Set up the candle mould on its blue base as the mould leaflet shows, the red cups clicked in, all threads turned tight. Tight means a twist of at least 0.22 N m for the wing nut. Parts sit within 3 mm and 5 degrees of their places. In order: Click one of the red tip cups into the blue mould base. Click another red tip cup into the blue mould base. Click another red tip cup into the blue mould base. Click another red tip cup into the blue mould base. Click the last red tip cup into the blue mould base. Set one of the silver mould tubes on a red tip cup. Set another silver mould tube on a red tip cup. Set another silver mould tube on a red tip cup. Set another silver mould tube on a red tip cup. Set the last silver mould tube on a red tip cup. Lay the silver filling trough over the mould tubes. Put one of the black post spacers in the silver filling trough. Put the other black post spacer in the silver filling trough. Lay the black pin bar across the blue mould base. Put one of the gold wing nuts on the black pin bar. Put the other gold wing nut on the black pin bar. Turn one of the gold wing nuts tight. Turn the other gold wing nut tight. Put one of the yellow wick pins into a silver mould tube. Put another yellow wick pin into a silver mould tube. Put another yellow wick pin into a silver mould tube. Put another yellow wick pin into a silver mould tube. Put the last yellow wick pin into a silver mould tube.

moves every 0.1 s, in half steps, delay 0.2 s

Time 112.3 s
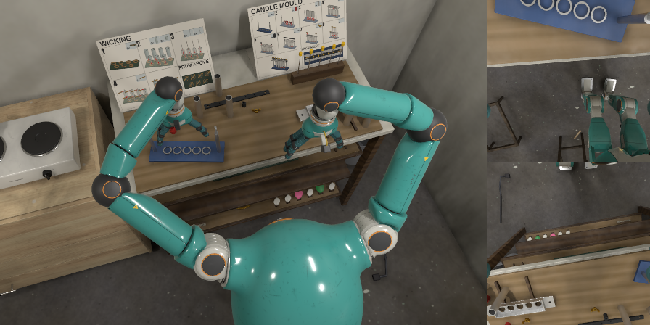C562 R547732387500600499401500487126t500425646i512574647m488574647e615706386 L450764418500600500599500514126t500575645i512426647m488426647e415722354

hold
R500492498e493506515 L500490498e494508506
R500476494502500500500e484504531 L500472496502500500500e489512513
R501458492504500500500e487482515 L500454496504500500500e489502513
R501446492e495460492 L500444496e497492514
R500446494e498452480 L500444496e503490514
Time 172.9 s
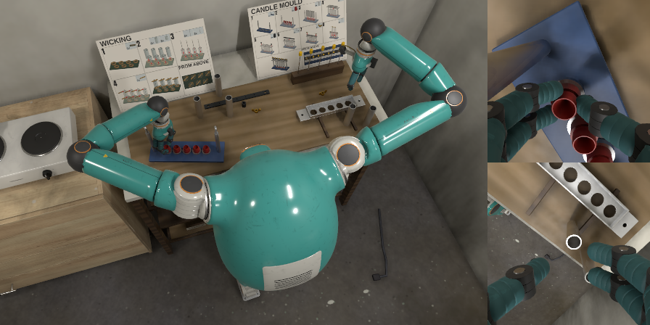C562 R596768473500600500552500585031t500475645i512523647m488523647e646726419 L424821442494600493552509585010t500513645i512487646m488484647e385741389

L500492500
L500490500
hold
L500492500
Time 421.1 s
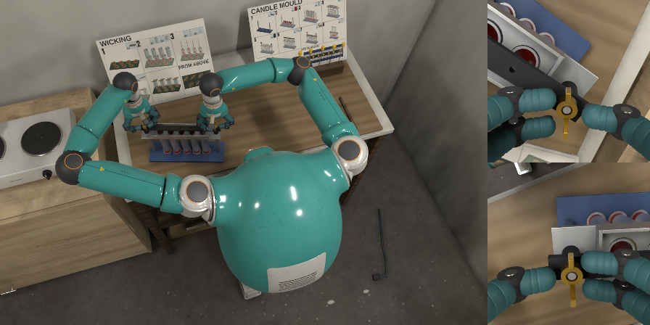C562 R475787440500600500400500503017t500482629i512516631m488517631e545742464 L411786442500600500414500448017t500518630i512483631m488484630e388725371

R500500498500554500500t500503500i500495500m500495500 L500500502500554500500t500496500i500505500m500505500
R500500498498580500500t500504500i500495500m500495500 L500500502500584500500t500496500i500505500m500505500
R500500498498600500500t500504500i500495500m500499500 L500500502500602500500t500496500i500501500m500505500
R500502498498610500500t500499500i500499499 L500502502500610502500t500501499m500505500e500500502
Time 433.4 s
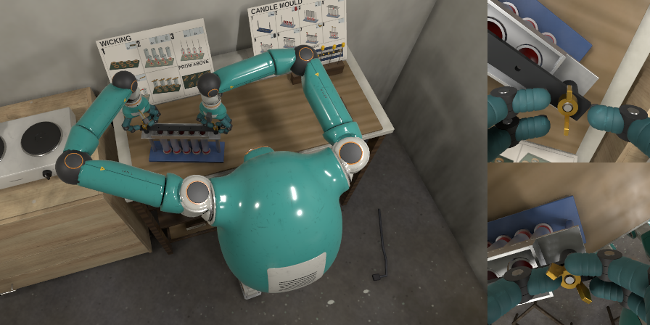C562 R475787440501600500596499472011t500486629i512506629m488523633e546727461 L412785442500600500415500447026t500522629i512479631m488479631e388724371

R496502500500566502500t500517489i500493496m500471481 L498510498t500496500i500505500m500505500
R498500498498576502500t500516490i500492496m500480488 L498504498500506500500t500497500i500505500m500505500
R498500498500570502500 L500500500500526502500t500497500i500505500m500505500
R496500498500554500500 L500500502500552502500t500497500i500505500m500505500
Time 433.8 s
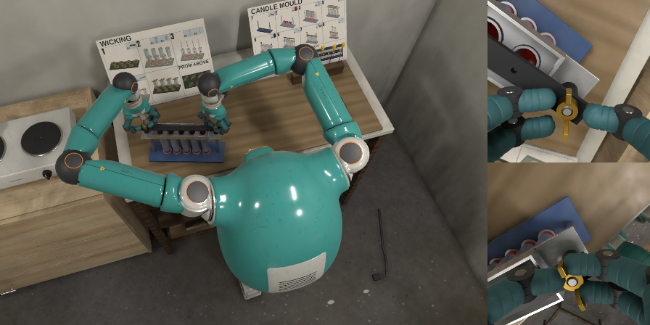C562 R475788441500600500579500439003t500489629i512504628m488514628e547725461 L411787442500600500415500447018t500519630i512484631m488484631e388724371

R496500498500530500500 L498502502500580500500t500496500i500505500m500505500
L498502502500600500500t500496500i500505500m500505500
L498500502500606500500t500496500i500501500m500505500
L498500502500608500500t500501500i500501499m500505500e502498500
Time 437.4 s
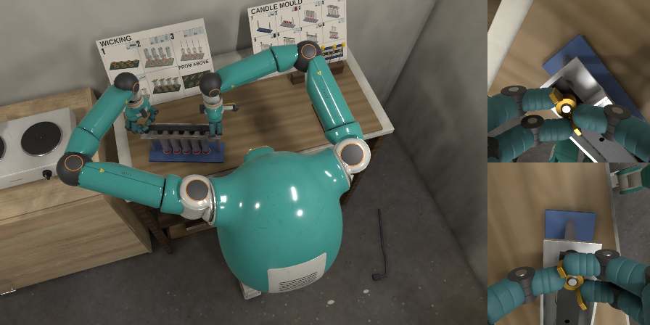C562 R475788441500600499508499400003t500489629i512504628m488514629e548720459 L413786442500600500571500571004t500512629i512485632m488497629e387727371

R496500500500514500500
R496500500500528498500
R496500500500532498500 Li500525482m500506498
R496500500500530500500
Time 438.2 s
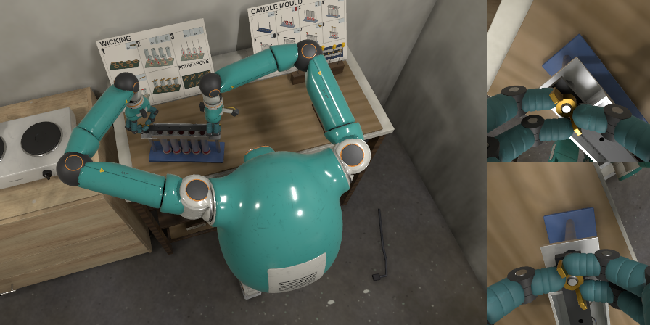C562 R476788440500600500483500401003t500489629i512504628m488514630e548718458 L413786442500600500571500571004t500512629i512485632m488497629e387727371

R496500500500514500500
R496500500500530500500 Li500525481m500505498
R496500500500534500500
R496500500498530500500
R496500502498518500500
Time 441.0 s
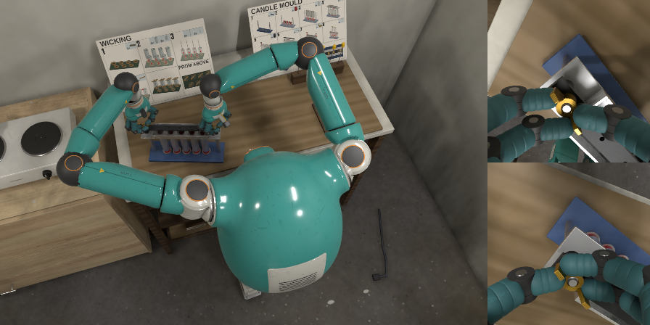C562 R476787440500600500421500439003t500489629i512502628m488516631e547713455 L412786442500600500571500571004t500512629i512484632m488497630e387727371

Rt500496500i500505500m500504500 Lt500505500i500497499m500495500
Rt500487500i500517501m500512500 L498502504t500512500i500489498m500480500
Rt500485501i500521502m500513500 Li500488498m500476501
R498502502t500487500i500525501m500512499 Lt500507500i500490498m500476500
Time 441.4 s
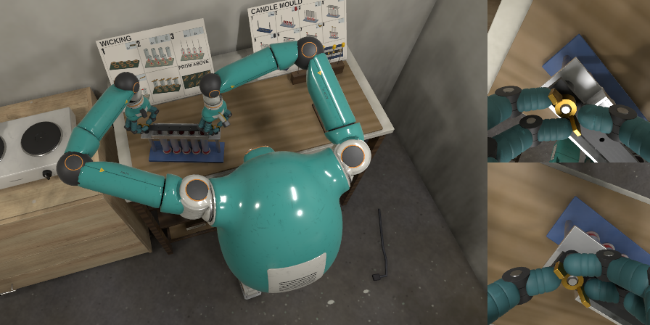C562 R476787440500600500420499440011t500485629i512506628m488520631e547713455 L413786442500600500571500570012t500516629i512480632m488495629e387727372

Rt500496500i500511501 Li500499500m500491501
Rt500501500i500502501m500504500 Li500504500m500500501
Rt500503500i500496501m500501501 Li500505500m500504501
Rm500498501 Li500504500
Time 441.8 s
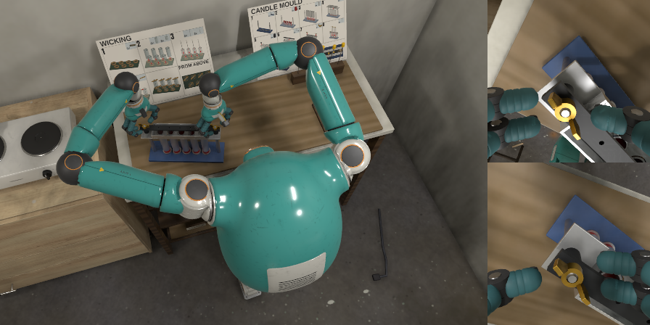C562 R475788440500600500420499440041t500472629i512528630m488532630e547713455 L412787443500600500571500570036t500525629i512471631m488472630e387727372

Rm500497501 Lm500502500
Rm500497501
Rm500497501
Rm500497501
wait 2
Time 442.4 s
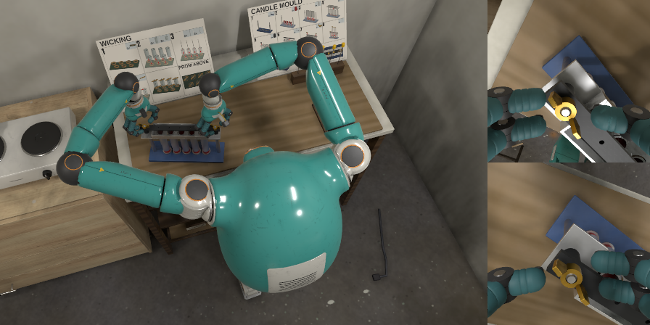C562 R475787440500600499420499439035t500475629i512524630m488529630e547713455 L412787442500600500571500570032t500525629i512476631m488476631e387727372

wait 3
R500502500502496500500 L500500500500498500500
R500502500502480500500m500501500 L500500500500480500500e500492502
R502502500500462498500 L500500500500462500500
R502502500500454498500m500502501 L500500500500454500500
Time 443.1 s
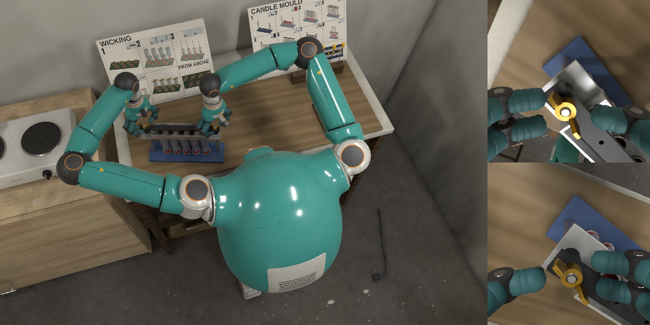C562 R475787440499600500422500437034t500475629i512524630m488527631e547713455 L412787442500600500570500572032t500525629i512476631m488476631e387727372

R500496500500456500500 L500498500500456500500
R500480498500472500500 L500488500500472500500
R500460500500494500500 L500472498
R500446500500520500500m500497499 L497446490500504500500
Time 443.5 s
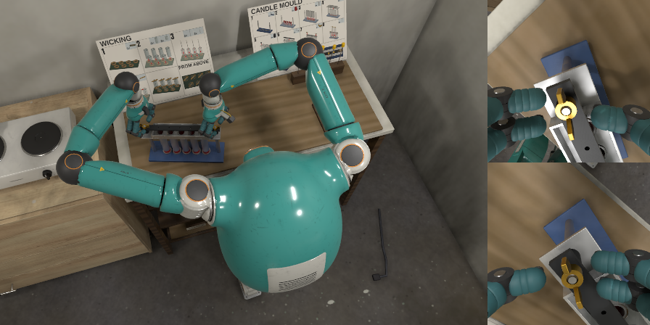C562 R476787440500600500445500416035t500475629i512524630m488528631e548715457 L412786442500600500544500590032t500525629i512476631m488476631e388727372

R500448500500540500500m500495499 L494426477500510500500
R498468500500546500500 L488430451500520500500
R500490500500542500500m500497500 L480446426500530500500
R500500498500526500500 L477472414498536500500
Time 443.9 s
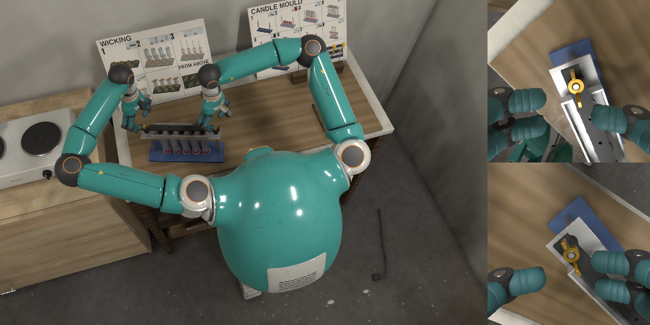C562 R476776440500600500431500427033t500475629i512524630m488526631e549710454 L411773439500600500547500588032t500525629i512476631m488476631e388724369

R500500500500510500500 L476490416498536500500
L483498434498528500500
L489500459500518500500
L495502484
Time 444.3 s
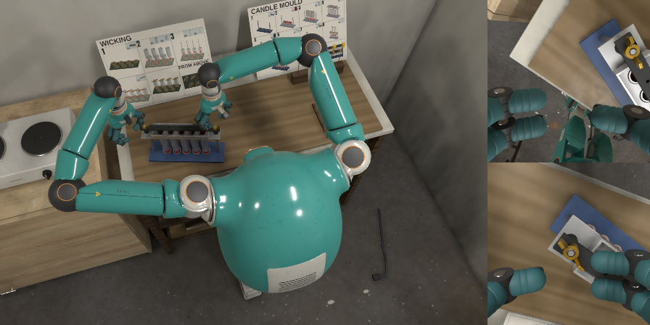C562 R476776440500600500420500440032t500475629i512524630m488524631e549708453 L406768421500600500568500574032t500525629i512476631m488476631e388725352

L498500496
L500500500498500500500
hold
B500501501
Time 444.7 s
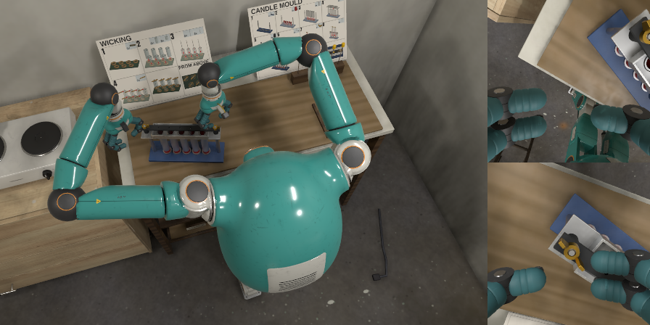C562 R476776440500600500420500440032t500475629i512524630m488524631e549708453 L406768418500600500571500570032t500525629i512476631m488476631e388726346

B501504510
B503510526
B505518543
B506523556
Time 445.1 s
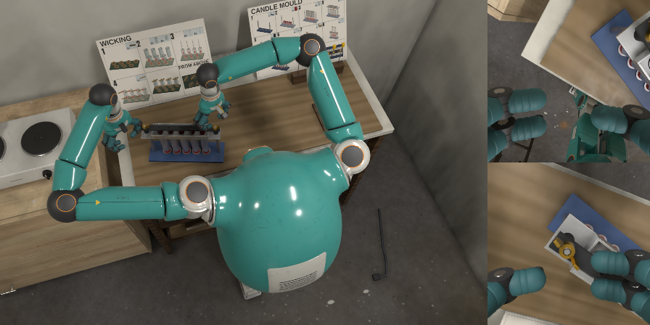C562 R473776439500600500422500438032t500475629i512524630m488524631e547708453 L404768415500600500570500571032t500525629i512476631m488476631e387726345

R492502497 B506526562
B506526562
B505524557
B504519545
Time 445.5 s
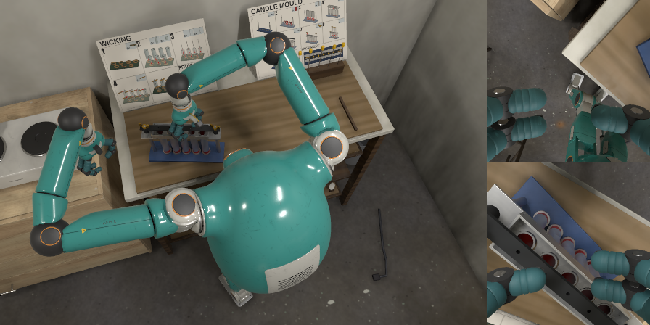C562 R450776429500600500433500426032t500475629i512524630m488524631e524708455 L386768394500600500557500582032t500525629i512476631m488476631e383726324

B503512529
hold
hold
hold
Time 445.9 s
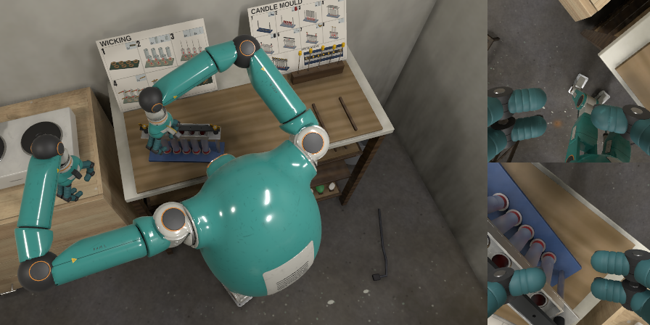C562 R435776419500600500443500418032t500475629i512524630m488524631e502708454 L376768376500600500547500588032t500525629i512476631m488476631e381726304

hold
hold
hold
hold
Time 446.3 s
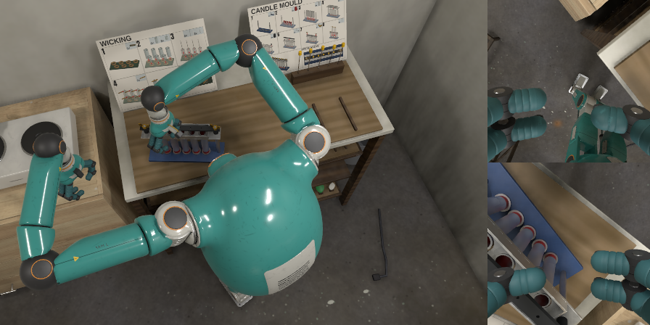C562 R437776420500600500442500418032t500475629i512524630m488524631e503708454 L377768377500600500547500588032t500525629i512476631m488476631e381726305

hold
hold
hold
R513500511
R530500526500498500500t500502499i500498499m500498499
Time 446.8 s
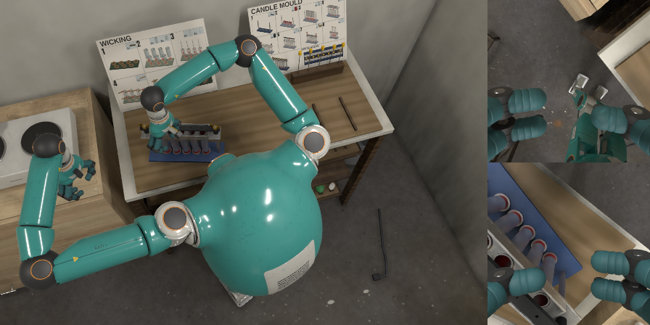C562 R437776420500600500442500418032t500475629i512524630m488524631e503708454 L377768377500600500547500588032t500525629i512476631m488476631e381726304

R554500548500496500500t500501500i500499500m500499500
R575500568500494500500t500502499i500498499m500498499
R588500579500492500500t500505499i500496499m500496499
R594500582500492498500t500500501i500500501m500500501
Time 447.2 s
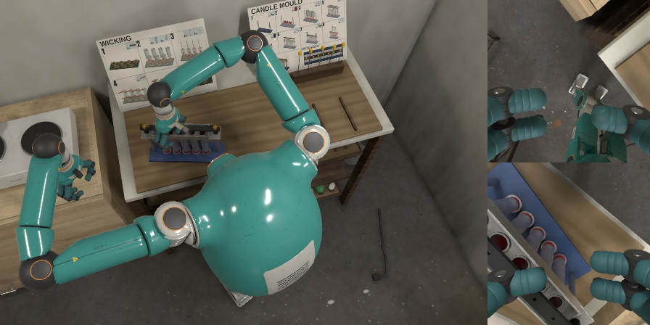C562 R443776425500600500443500417030t500476629i512523630m488523630e509708459 L377768377500600500547500588032t500525629i512476631m488476631e381726304

R594500584500494498500t500499501i500501501m500501501
R594500584500494498500
R594500584500492498500
R594500584502492500500
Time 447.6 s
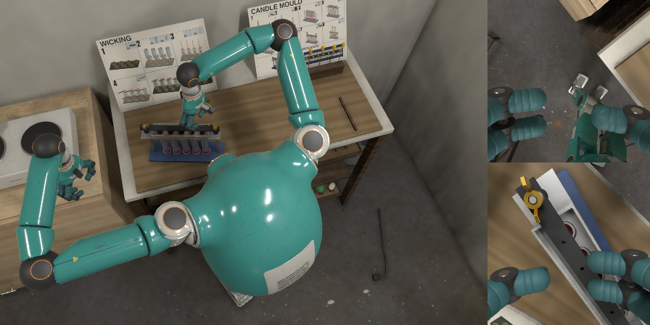C562 R463776443499600500448499415028t500477629i512522630m488522631e532709470 L377768377500600500547500588032t500525629i512476631m488476631e381726304

R594500586502494500500
R594500584500494498500e605516494
R594500584500494498500
R594500584502494498500
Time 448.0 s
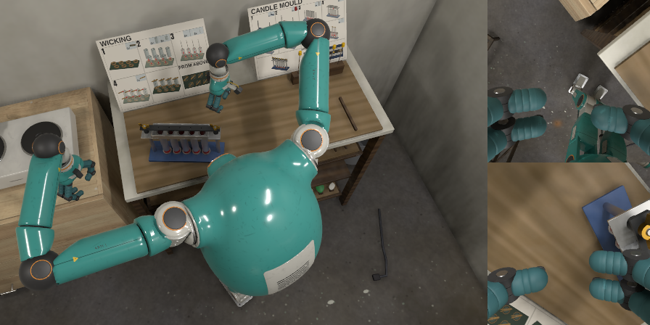C562 R486776464499600500453499412030t500476629i512523630m488523631e563715474 L377768377500600500547500588032t500525629i512476631m488476631e381726304

R594500584502492498500
R594500584502492498500
R594500586502494498500
R594498584500494498500
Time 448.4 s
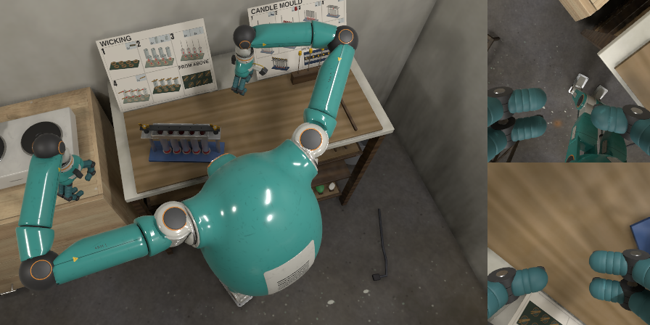C562 R504776479499600500458499409030t500476629i512523630m488523631e578719471 L377768377500600500547500588032t500525629i512476631m488476631e381726304

R594498584500492500500
R596500584502492500500
R594500584502494498500e530506480
R594500584502494498500e519502485
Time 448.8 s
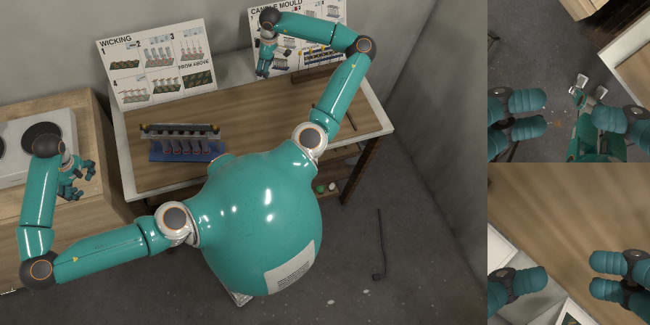C562 R524776498499600499462499407030t500476629i512523630m488523631e592724465 L377768377500600500547500588032t500525629i512476631m488476631e381726304

R592500583502492498500
R590504581502492498500
R577508568502494498500
R556518551
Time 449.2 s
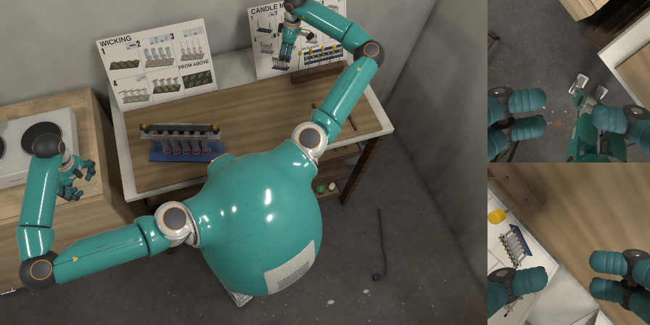C562 R545776516500600499467499406030t500476629i512523630m488523631e597725462 L377768377500600500547500588032t500525629i512476631m488476631e381726305

R530526528502498500500
R511528511
R502518502
hold
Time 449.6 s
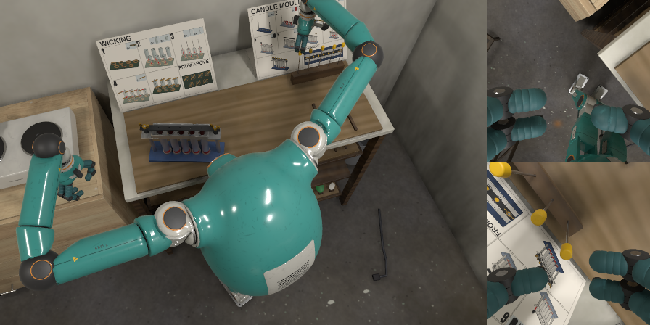C562 R558780527500600500470500405030t500476629i512523630m488523631e596727463 L377768377500600500547500588032t500525629i512476631m488476631e381726304

hold
hold
R498508502
R496520504
R496528504
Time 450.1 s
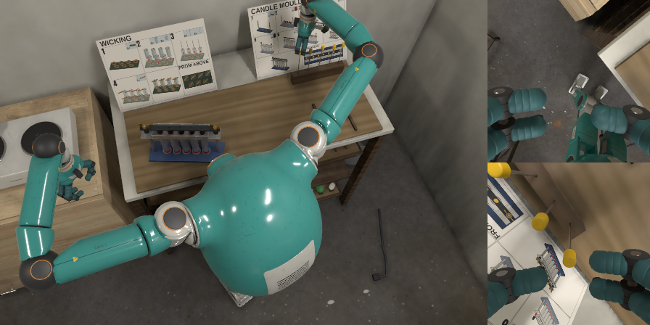C562 R558782528500600500470500405030t500476629i512523630m488523631e597728463 L377768377500600500547500588032t500525629i512476631m488476631e381726304

R498530504
R498528502
R498524500
R500514500
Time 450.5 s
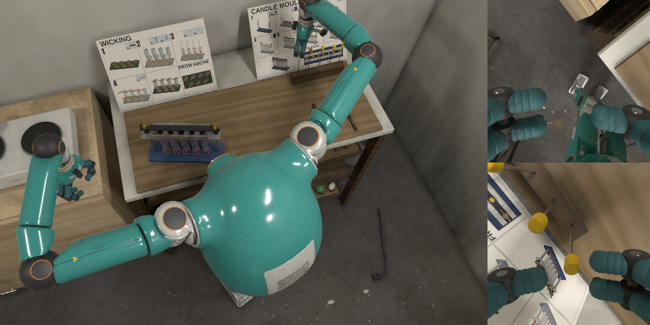C562 R557787528500600500470500405030t500476629i512523630m488523631e596729464 L377768377500600500547500588032t500525629i512476631m488476631e381726304

hold
hold
Rt500505500i500496500m500496500
Ri500495500m500495500
Rt500505500m500495500
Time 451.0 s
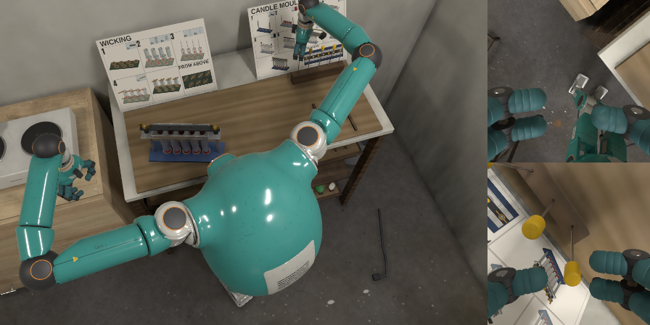C562 R557791528500600500470500405030t500476629i512523630m488523631e596730464 L377768377500600500547500588032t500525629i512476631m488476631e381726304

Rt500503500i500495500m500495500
Rt500502500i500495500m500495500
Rt500502500i500495500m500495500
Rt500503500i500495500m500495500
